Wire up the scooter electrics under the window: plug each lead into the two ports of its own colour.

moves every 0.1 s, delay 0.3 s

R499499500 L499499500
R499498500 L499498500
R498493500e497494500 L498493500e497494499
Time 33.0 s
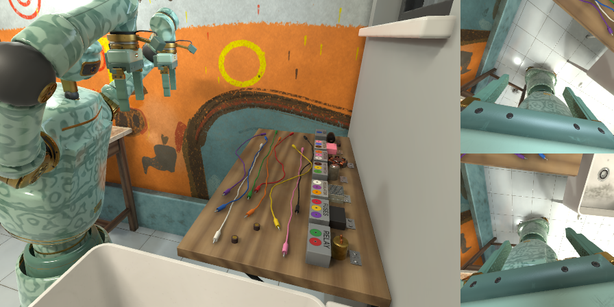C524 R440542417500600499503499400110e423515353 L448548487500600500502500400110e420518550

R497488500500500499500e495488500 L498488500e495488499
R497482500e493482501 L497482500500500499500e493482498
R498478500e491478502 L497478500e492478497
R499474500e490475503 L498474500e490475496
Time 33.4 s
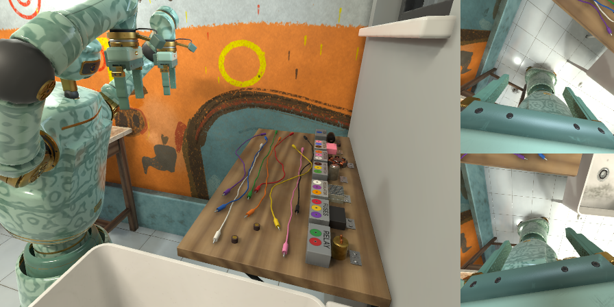C524 R440540417500600499503499400110e422514353 L448546488500600500502500400110e420517549

R499474500e490475503 L499473500e490474495
R499477500e491477502 L499477500e492476496
R499477500e491477502 L499478500e492477496
R499479500e492478502 L500479500e493478497
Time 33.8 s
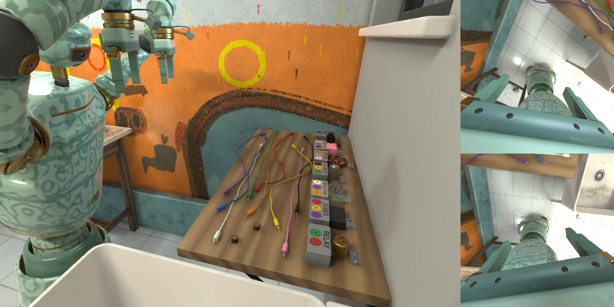C524 R439530417501600499503499400110e418505354 L447536487500600500502500400110e416507548

R499479500e492478502 L500479500e493478497
R500480500e493479502 L499480500e494479497
R500480500e493479502 L500479500e494479497
R500478500e493478502 L500478500e493478496
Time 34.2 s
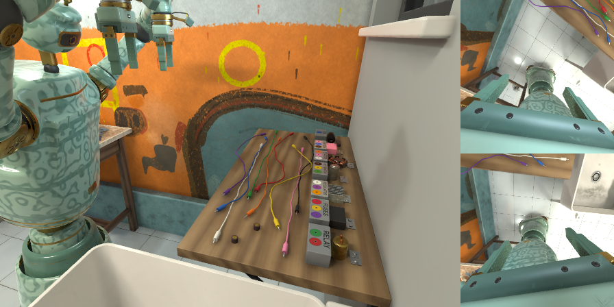C524 R439521417500600499503499400110e414494355 L447526487500600500502500400110e412497546

R499479500e493479502 L499480500e494479497
R499482500e494480501 L499482500e495480498
R500479500e493478502 L500479500e494478496
R501479500e494479502 L500479500e495478496
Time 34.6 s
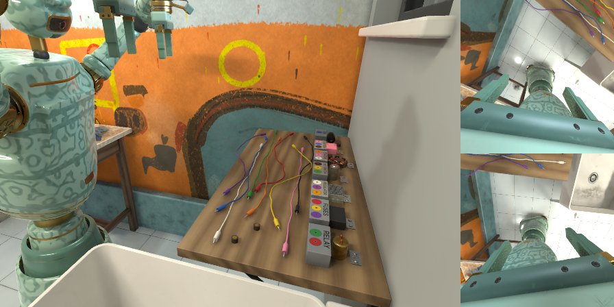C524 R439512417500600499503499400110e411485356 L447517487500600500502500400110e410488545

R500479500e494478502 L500479500e495478496
R500479500e494478502 L500479500e495478497
R500480500e495478502 L500480500e495478497
R500480500e495479502 L500480500e496479496
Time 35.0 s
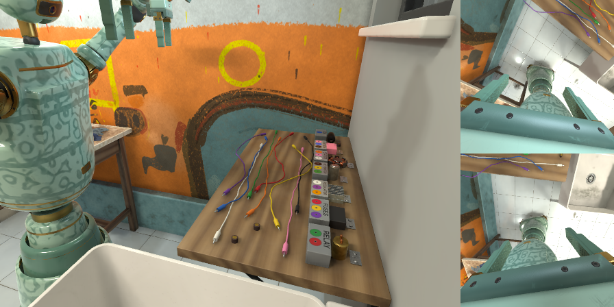C524 R439503417500600499503499400110e409476357 L447509487500600500502500400110e407478543

R501479500e494478503 L501479500e495478496
R501482500e496480502 L501483500e496480497
R501487500e498483500 L501487500e498483499
R501493500e499489500 L501492500e500489500
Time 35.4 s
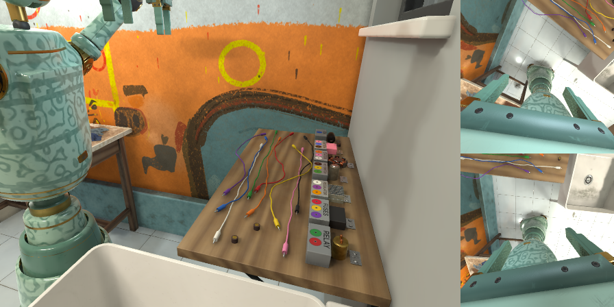C524 R439494417500600499503499400110e406466358 L447500487500600500502500400110e405469542

L500497501500500500500
L500500501
L500499500
R499498500500500500500
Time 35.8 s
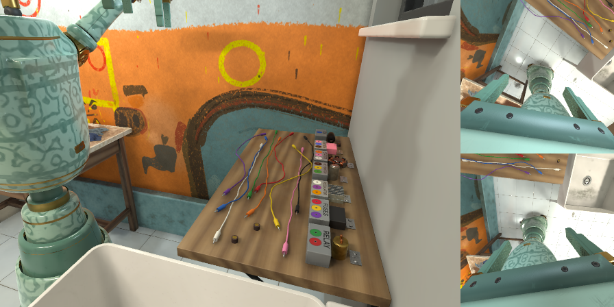C524 R440490417500600499503499400110e405459359 L448495487500600500502500400110e404462541

hold
hold
L500500499
L501502498499500500500
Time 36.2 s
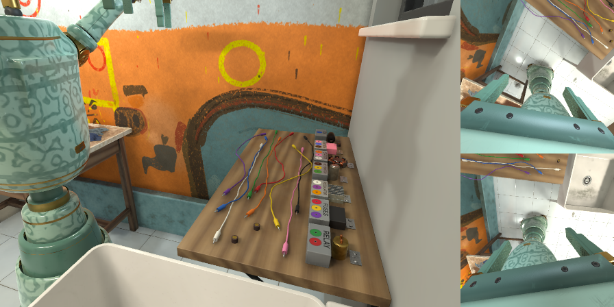C524 R440490417500600499503499400110e405459359 L448495487500600500502500400110e404462541

L501504496497499500500e501501501
L502506494496499500500e500501502
L503509491494499500500e502503503
L504511488492498500500e503505504
L504512485491496500500e503506505
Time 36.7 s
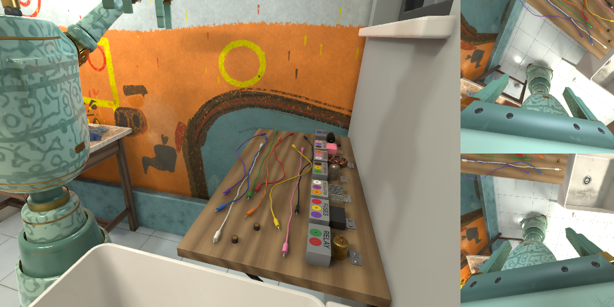C524 R440490417500600499503499400110e405459359 L449496487500600498503498400110e405462541

L504513482489495501500e504507505
L503514478486494502500e504508506
L503514474483492503500e504510507
L503512471481490504500e504511508
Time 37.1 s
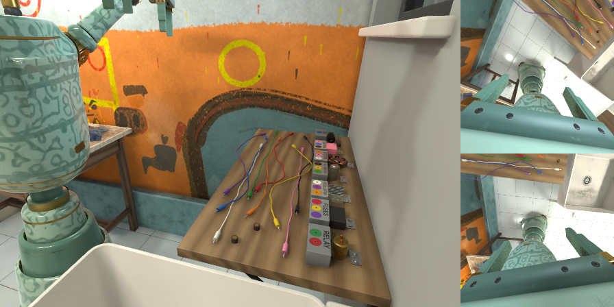C524 R440490417500600499503499400110e405459359 L450501482500599487506487401110e406464543

L502510468479488506500e504511508
L501507466477485509500e504512509
L502503465475482511500e504513509
L505499466474479514500e503513510
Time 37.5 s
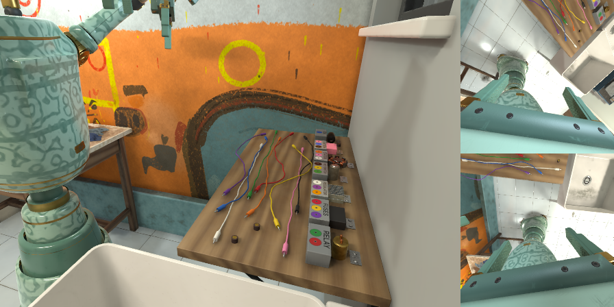C524 R440490417500600499503499400110e405459359 L452507471499594465519466408110e408468545

L507496467473476517500e504514510
L511493471472474521500e503515511
L515491477471472523500e502515511
L521491484471470526500e502516511
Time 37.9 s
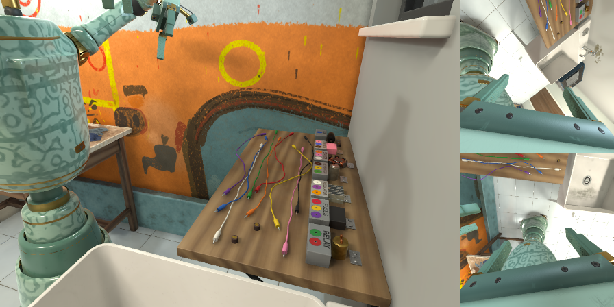C524 R440490417500600499503499400110e405459359 L453509456498575434548443433110e409473548

L527492492472468529500
L532496500473467531500
L536503509473466532500
L537511518474465532500
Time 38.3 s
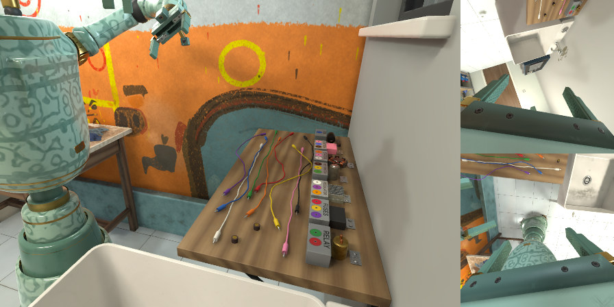C524 R440490417500600499503499400110e405459359 L460506446510544411585449485110e411479552

L537519527475464533500
L534527533478464532500
L529535539480465531500
L522541543482465529500
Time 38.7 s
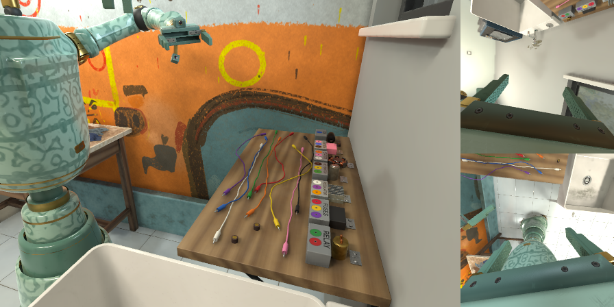C524 R440490417500600499503499400110e405459359 L475507449542520411591499542110e411486557

L516546546485465527500
L508549548488466525500
L500549547490468523500
L493547546492470521500
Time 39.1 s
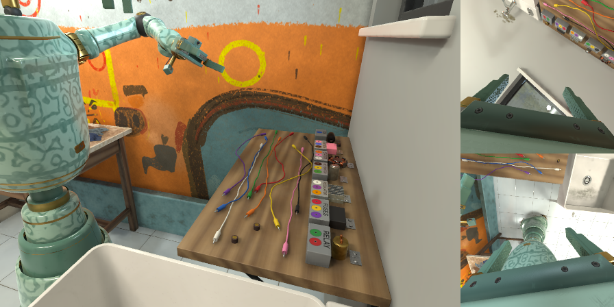C524 R440490417500600499503499400110e405459359 L488522465573523436547551572110e411492560

L488545544494471519500
L484540541497474516500
L481536537498477514500
L481530532500480512500
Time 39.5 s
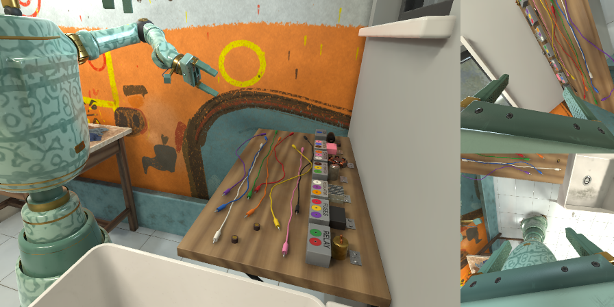C524 R440490417500600499503499400110e405459359 L489542485584543469491570571110e410497563

L481525527501483510500
L482520523501486508500e499506502
L485515519501488507500e499505502
L488511514501491505500e500505501
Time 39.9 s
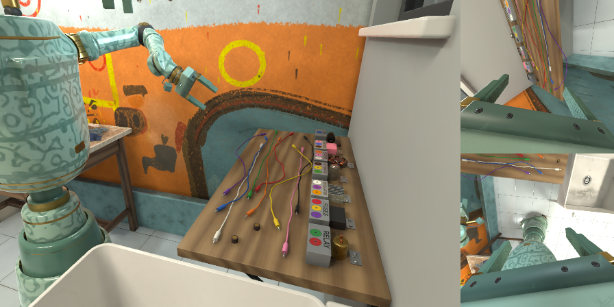C524 R440490417500600499503499400110e405459359 L481558501580560496453566559110e409501565

L491507509501494503500
L495504505501497502500
hold
hold
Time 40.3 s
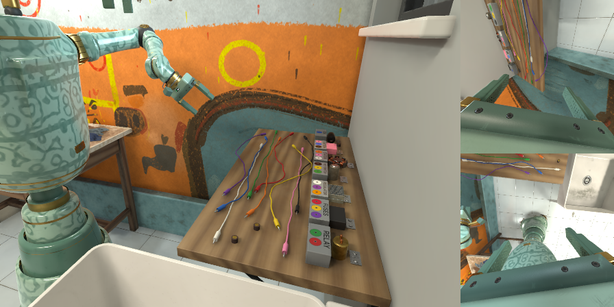C524 R440490417500600499503499400110e405459359 L475565509573568510437560550110e408503566

hold
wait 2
R500501501501500501500
R500504504503500502500e503502497
R500507507506499503500e504504495
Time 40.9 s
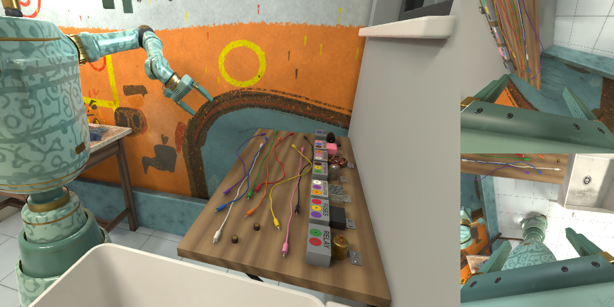C524 R440490417500600499503499400110e405459359 L474566510571569513435558548110e408503566

R499509509508499504500e505507493
R499511512511500505500e506511492
R498512516514501506500e507513490
R496513520517502508500e508515489
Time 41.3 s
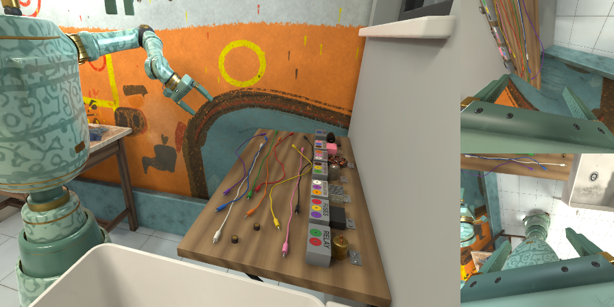C524 R440492419497600505504505400110e406460358 L474566510571569513435558548110e408503566

R495511524519504510500e508517488
R494508527522506513500e508520487
R494503530525509516500e508522486
R494498531527512519500e507524484
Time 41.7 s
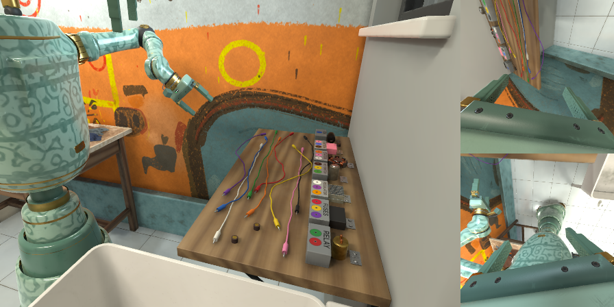C524 R439498427487596526500526404110e409465354 L474566510571569512435558548110e408503566

R496491530528516523500e506525483
R501484528528519527500e505527483
R508478525529522532500e505530483
R517474518528525536500e502530482
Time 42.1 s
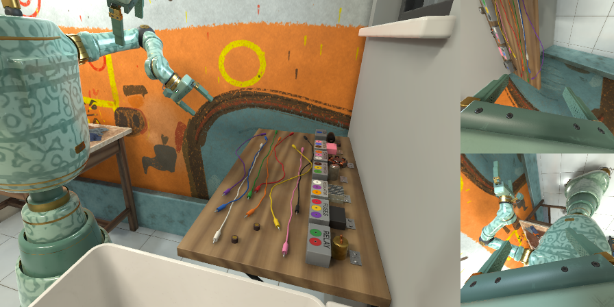C524 R437499440472574561476556421110e413474349 L474566510571569512435558549110e408503566

R528474510527527540500e499530481
R538478501525528544500e497529482
R548486491524529548500e495530482
R557498482522530551500
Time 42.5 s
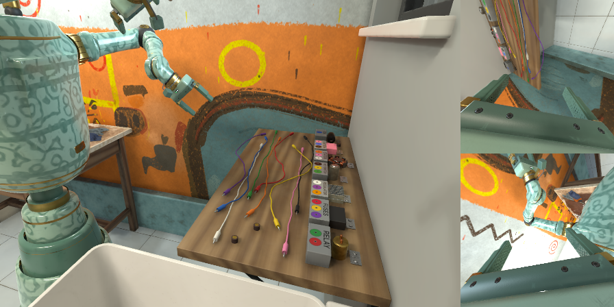C524 R441489449474528592426556462110e414486342 L474566510571569512435558548110e408503566

R560513473519530552500
R558530467517529554500
R554546461516529555500
R544559459513527553500
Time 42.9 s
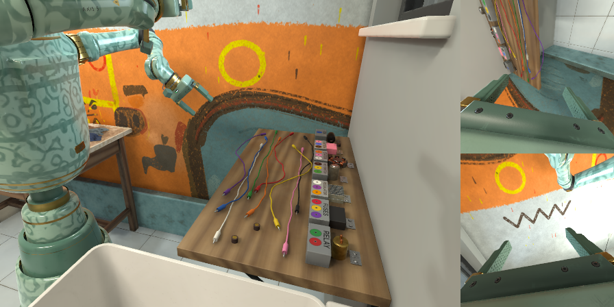C524 R463485445512490599401494511110e413498335 L474566510571569512435558549110e408503566

R533571458511526553500e487520488
R518576460509524550500e486520488
R504580462506522548500e485517488
R492576464504520544500e486513491
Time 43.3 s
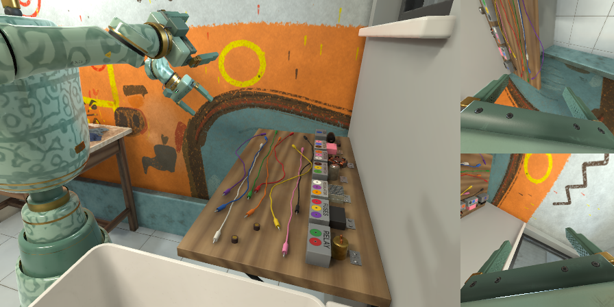C524 R484506429557499582447423536110e408508328 L474566510571569512435558549110e408503566

R482571468503519540500e487510492
R475564473501516537500e488508492
R471557476500514534500e490510495
R470546480499511528500
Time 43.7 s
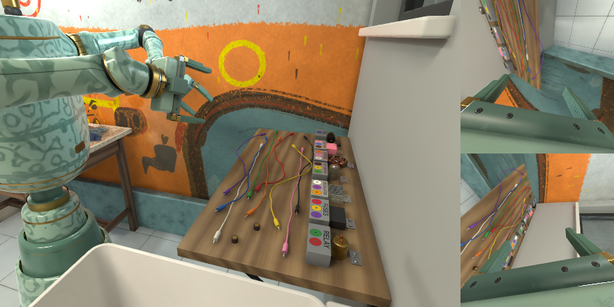C524 R485539413568538563521408533110e402516323 L474566510571569512435558549110e408503566

R471537484498509523500
R474529487498507519500
R479521491499505515500e495503497
R485514494499503510500e496505498
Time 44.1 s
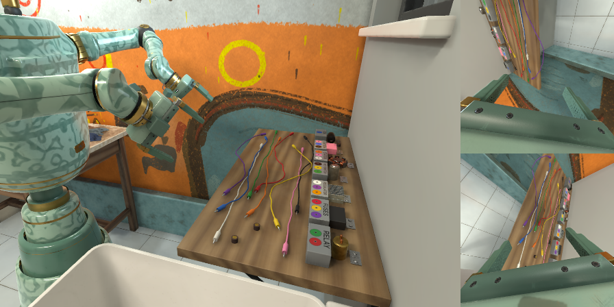C524 R473562403555567550566428524110e396519320 L474566510571569512435558549110e408503566

R492507497499502505500
R497501499
R499500500500500501500
hold
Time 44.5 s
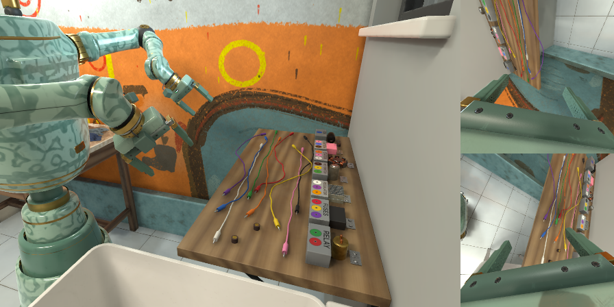C524 R465571399544577545580443520110e394521319 L474566510571569513435558549110e408503566

hold
hold
B501500500
B504501499
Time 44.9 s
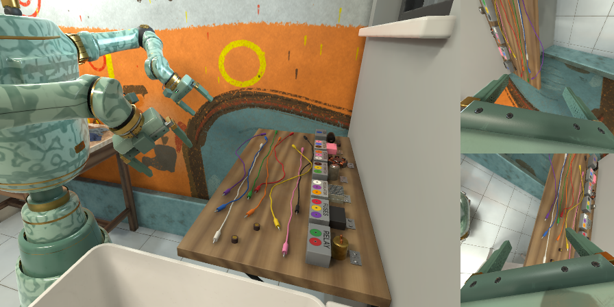C524 R464571399543578545580444520110e394521319 L474566510571569513435558549110e408503566

B506501498
B508501497
B510502496
B512502495
B514502495
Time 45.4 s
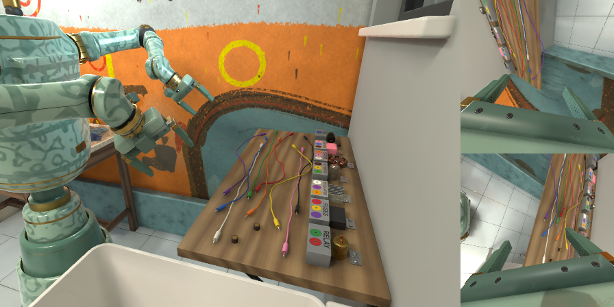C524 R466571399544578545580444519110e395521319 L475566510571569512435558549110e410503566

B516503495
B518503494
B520503493
B521503492
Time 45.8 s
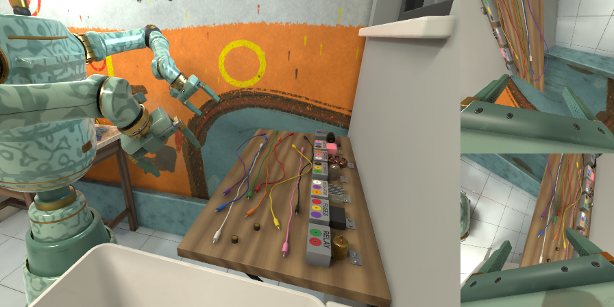C524 R470571398544578544581444518110e398521320 L481566510571569511436558550110e417503566

B523504492
B524504491
B525504491
B527504491
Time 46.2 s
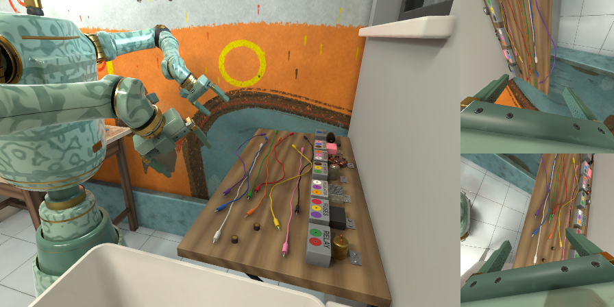C524 R477571397545578544581444517110e404521320 L491566508572569510437558551110e427503566

B528505490
B529505490
B529505490
B529505490
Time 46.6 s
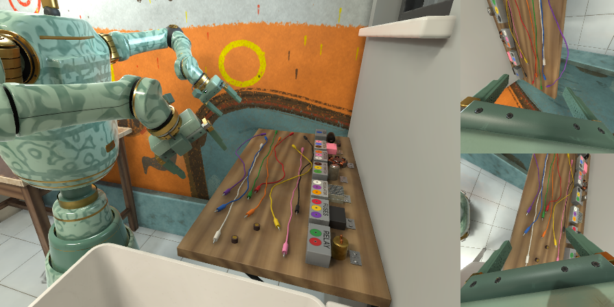C524 R486571396546578542581444514110e411521321 L503566506572569508438558553110e441503566

B530505489
B530504489
B531504489
B531505489
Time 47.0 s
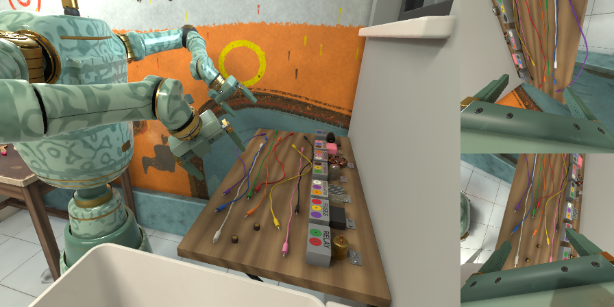C524 R497571394547578541582444512110e420521321 L517566504572569506440558554110e457503565

B530505489
B529505489
B529505490
B528505491
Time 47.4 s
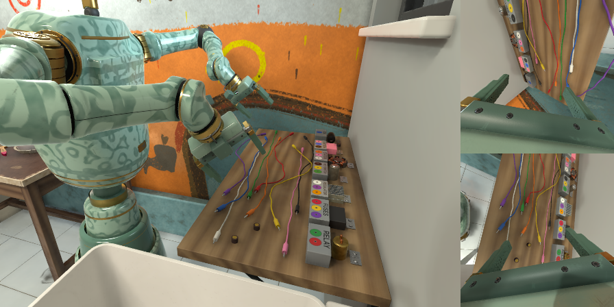C524 R509571391549578539582444509110e429521321 L532566500572569503441558556110e474503564

B527504491
B526504490
B526504491
B524504492
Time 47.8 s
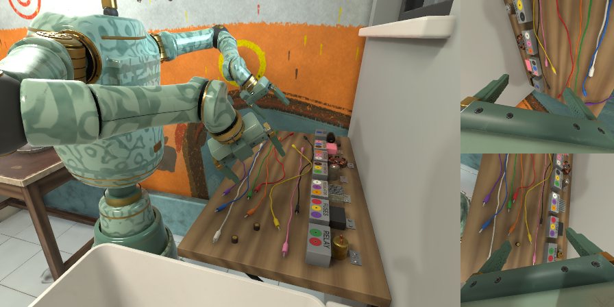C524 R519571388550578538582444507110e437521321 L546566497572569501443558558110e490503562

B522504492
B520503492
B519503493
B517503494
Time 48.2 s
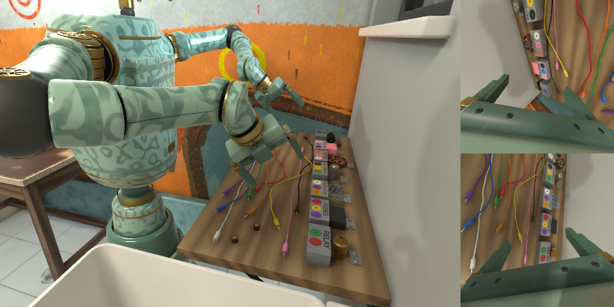C524 R529571385551578536583444504110e445521320 L558567493572569499445558560110e504503560

B515503495
B513502496
B512502496
B510501496
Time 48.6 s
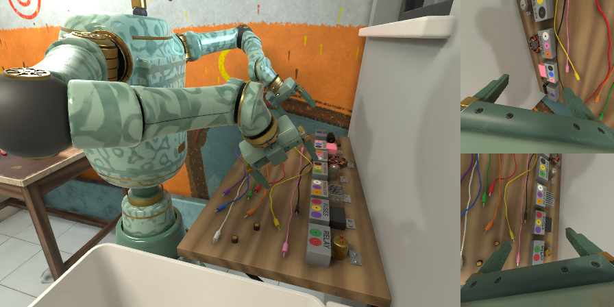C524 R535571383552578535583444503110e450521319 L568566490572569498446558561110e515503558

B507501497
B505501499
hold
hold
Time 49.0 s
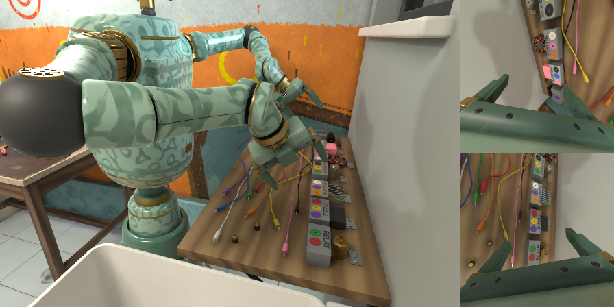C524 R540571382552578535583444502110e454521319 L573566488572569497447558562110e521503557

hold
R496507503497501501460 L498508504502497501460
R494515506492502503460 L497517509503493504460
R492520508484504507460 L497522511507486507460
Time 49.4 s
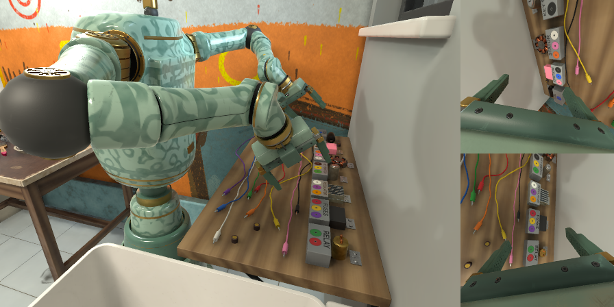C524 R541571382552578535583444502110e455521319 L575567488572569497447558562110e523503557

R491520509477506510460 L496523512510479510460
R492519508472507512464 L496523511512475512460
R492519508470508512500 L496523511513473513482
R492519509469508512500 L495524512513472513500
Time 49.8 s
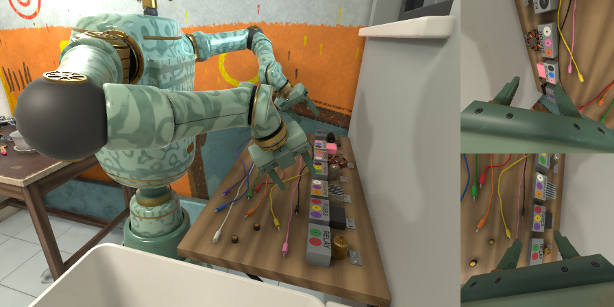C524 R538576384549584523586449506058e460522321 L573572491568573508437552558070e526504552

R492519510469507513500 L495523512513473513500
R491519510468507513500e561487564 L495523511513473513500
R492519509469508512500 L495522510513473513500e507525459
R492520509471508512500 L495523510512474512500e504537466
